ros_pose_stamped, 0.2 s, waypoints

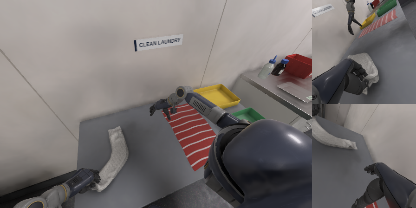R 511 -335 108, 0 0 -100, 78 63 0, 96, tips 15 -12 123, 21 106 124, 4 106 125, -12 107 122, -28 104 102. L 384 110 40, 7 -14 -99, -43 89 -16, 2, tips 16 -40 122, 21 -59 125, 4 -57 124, -12 -54 122, -27 -57 109. Base. Head -32 44. Camera 102 -44 704, 60 -38 -70, -53 -85 0
right_pose: {position: {x: 0.5110, y: -0.3345, z: 0.1076}, orientation: {x: 0.430, y: 0.903, z: 0.000, w: 0.001}}
right_gripper: {position: 0.0960}
right_thumb: {thumb_x: 0.0155, thumb_y: -0.0124, thumb_z: 0.1230}
right_index: {index_x: 0.0212, index_y: 0.1060, index_z: 0.1241}
right_middle: {middle_x: 0.0041, middle_y: 0.1062, middle_z: 0.1254}
right_ring: {ring_x: -0.0125, ring_y: 0.1073, ring_z: 0.1219}
right_little: {little_x: -0.0285, little_y: 0.1040, little_z: 0.1024}
left_pose: {position: {x: 0.3838, y: 0.1102, z: 0.0404}, orientation: {x: -0.223, y: 0.972, z: -0.076, w: 0.019}}
left_gripper: {position: 0.0025}
left_thumb: {thumb_x: 0.0158, thumb_y: -0.0405, thumb_z: 0.1219}
left_index: {index_x: 0.0213, index_y: -0.0588, index_z: 0.1251}
left_middle: {middle_x: 0.0037, middle_y: -0.0570, middle_z: 0.1241}
left_ring: {ring_x: -0.0121, ring_y: -0.0544, ring_z: 0.1216}
left_little: {little_x: -0.0275, little_y: -0.0566, little_z: 0.1092}
base: {forward: 0.0000, left: 0.0000, turn_left: 0.000}
head: {pan: -0.563, tilt: 0.774}

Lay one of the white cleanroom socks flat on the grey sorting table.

right_pose: {position: {x: 0.5110, y: -0.3346, z: 0.1075}, orientation: {x: 0.430, y: 0.903, z: 0.000, w: 0.001}}
right_gripper: {position: 0.0958}
right_thumb: {thumb_x: 0.0147, thumb_y: -0.0116, thumb_z: 0.1231}
right_index: {index_x: 0.0211, index_y: 0.1057, index_z: 0.1243}
right_middle: {middle_x: 0.0041, middle_y: 0.1057, middle_z: 0.1253}
right_ring: {ring_x: -0.0124, ring_y: 0.1072, ring_z: 0.1220}
right_little: {little_x: -0.0278, little_y: 0.1042, little_z: 0.1030}
left_pose: {position: {x: 0.3872, y: 0.1026, z: 0.0529}, orientation: {x: -0.248, y: 0.966, z: -0.072, w: 0.017}}
left_gripper: {position: 0.0000}
left_thumb: {thumb_x: 0.0167, thumb_y: -0.0495, thumb_z: 0.1189}
left_index: {index_x: 0.0209, index_y: -0.0520, index_z: 0.1229}
left_middle: {middle_x: 0.0039, middle_y: -0.0559, middle_z: 0.1239}
left_ring: {ring_x: -0.0122, ring_y: -0.0543, ring_z: 0.1216}
left_little: {little_x: -0.0272, little_y: -0.0574, little_z: 0.1092}
base: {forward: 0.0000, left: 0.0001, turn_left: 0.000}
